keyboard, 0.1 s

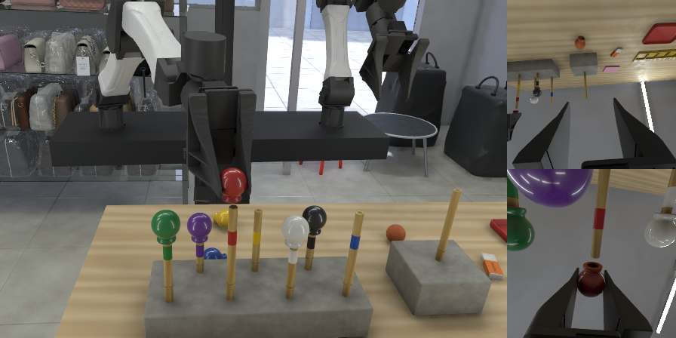R -13 234 465, 31 8 -95, 95 0 31, 33. L 292 218 878, 12 60 -79, 99 0 15, 58. Camera 1252, 2 41 91, 100 -5 0

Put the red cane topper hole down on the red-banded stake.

R> f4 x10
